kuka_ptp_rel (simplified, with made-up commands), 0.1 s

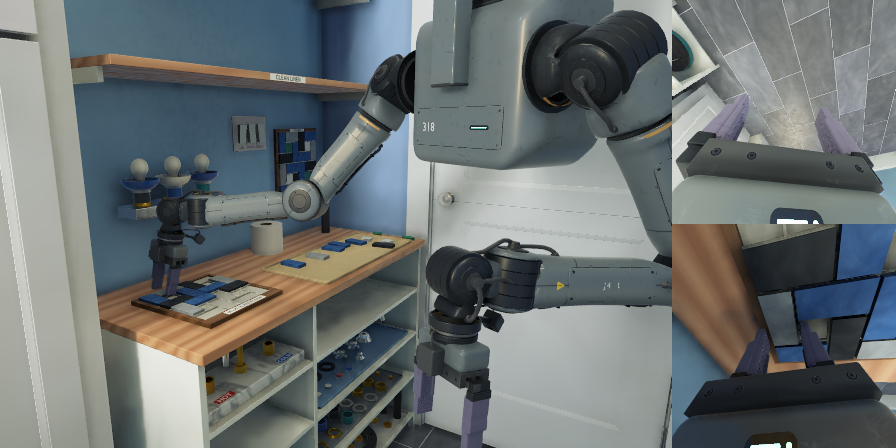R joints 29 19 39 54 -5 -79 -70, 525 -616 32, 19 -3 -98, -51 85 -12, 45. L joints -28 16 -16 131 12 -95 9, 268 218 55, 9 5 -99, 2 100 5, 94. Torso joints 535. Base. Camera 677 685 465, -45 -87 -21, -89 46 0

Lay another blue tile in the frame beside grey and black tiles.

R: PTP_REL {A1 -0.03, A2 -0.06, A3 0.02, A4 0.48, A5 -0.03, A6 -0.41, A7 0.05}
R: GRIP(50.9)
